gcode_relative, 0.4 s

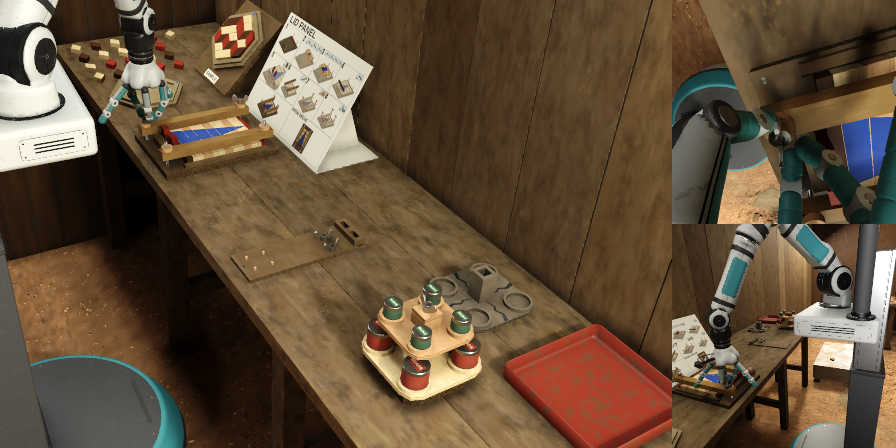R 382 354 889, 0 0 -100, 38 -92 0, 21, tips 0 -22 147, 107 -35 134, 10 13 146, -4 17 145, -109 -36 132. Base. Camera -96 -1494 1827, 41 72 -56, 88 -47 5

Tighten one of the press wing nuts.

G91 G1 X0.5 Y0.0 Z0.3 A0.2 B0.2 C-3.7 S21.3
M100 (index) 1.4 -0.5 -0.8
M100 (middle) 2.0 2.2 1.3
M100 (ring) -1.0 0.5 0.8
